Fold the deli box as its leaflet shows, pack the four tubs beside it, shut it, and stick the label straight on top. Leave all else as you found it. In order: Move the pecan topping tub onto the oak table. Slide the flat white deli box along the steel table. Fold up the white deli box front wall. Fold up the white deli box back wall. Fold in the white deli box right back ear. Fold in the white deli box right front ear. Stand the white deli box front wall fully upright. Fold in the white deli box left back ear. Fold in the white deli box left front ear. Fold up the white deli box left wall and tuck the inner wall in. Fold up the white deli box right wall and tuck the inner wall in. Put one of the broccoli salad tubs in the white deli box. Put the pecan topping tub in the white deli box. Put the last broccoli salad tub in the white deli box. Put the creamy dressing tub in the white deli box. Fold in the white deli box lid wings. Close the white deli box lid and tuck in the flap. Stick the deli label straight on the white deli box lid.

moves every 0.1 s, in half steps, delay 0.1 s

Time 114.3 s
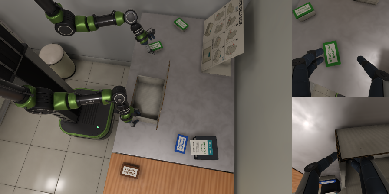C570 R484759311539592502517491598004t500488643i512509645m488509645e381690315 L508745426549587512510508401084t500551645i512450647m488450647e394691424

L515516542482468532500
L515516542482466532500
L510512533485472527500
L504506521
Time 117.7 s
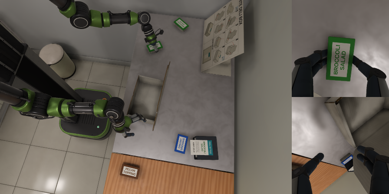C570 R486739294556583505558457569084t500449645i512550647m488550647e378691311 L512765435521597508535500407048t500532645i512467646m488467646e413685430

R495500451525542491500
R495500451523542490500
R493500453523542490500
R493502453523544492500
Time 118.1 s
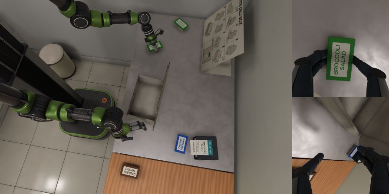C570 R485740286562579501571444543084t500449645i512550647m488550647e378691308 L512765435521597508535500407048t500532645i512467646m488467646e413685430

R493502453523544492500
R493504453523544492500
R491504455523542492500
R491504455523542494500
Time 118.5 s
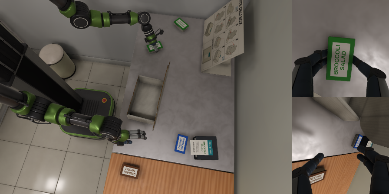C570 R485740278565576496576437516084t500449645i512550647m488550647e378691307 L512765435521597508535500407048t500532645i512467646m488467646e413685430

R489504456525542495500
R489504456525544497500
R489506456525544497500
R488506458525542497500
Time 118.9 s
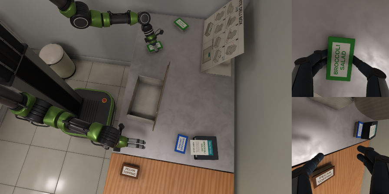C570 R483741270565575490575434488084t500449645i512550647m488550647e379690305 L512765435521597508535500407048t500532645i512467646m488467646e413685430

R488506458525542497500
R488506458525542497500
R488506460525544497500
R486506462524544499500
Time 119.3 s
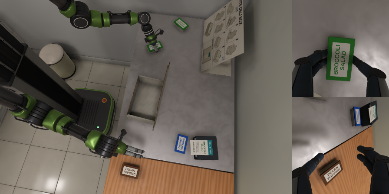C570 R482742263563576485567437461084t500449645i512550647m488550647e380690302 L512765435521597508535500407048t500532645i512467646m488467646e413685430

R486508462524542499500
R486508464524542499500 L498498500
R488508464524542499500
R488508466526542501500
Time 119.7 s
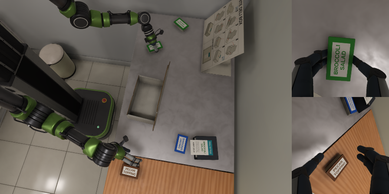C570 R480744258560578481556442440084t500449645i512550647m488550647e380690301 L512765435521597508535500407048t500532645i512467646m488467646e413685430

R488508466526542501500
R486508466528542501500
R487508468528542501500
R487506468528540501500
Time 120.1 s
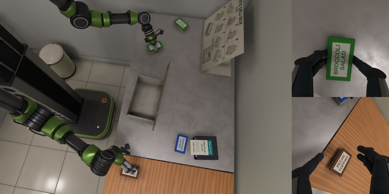C570 R478746252555581480539454420084t500449645i512550647m488550647e382689298 L512765435521597508535500407048t500532645i512467646m488467646e413685430

R487508472528540501500
R487506472528540501500
R487506472528540503500
R489506473528540503500
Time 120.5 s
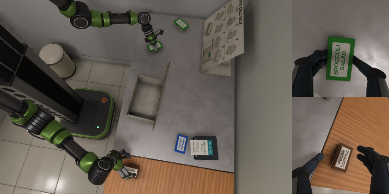C570 R476747247549585481516470406084t500449645i512550647m488550647e383688294 L512765435521597508535500407048t500532645i512467646m488467646e413685430

R489506475528540503500
R490506477530540503500
R490504477530538503500
R490504477530538503500
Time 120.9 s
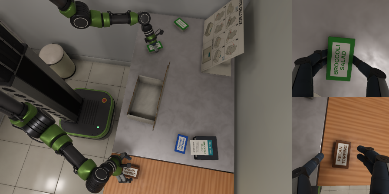C570 R474749243543589485494487401084t500449645i512550647m488550647e385687290 L512765435521597508535500407048t500532645i512467646m488467646e413685430

R492504479530536503500
R494502485522526502500
hold
hold
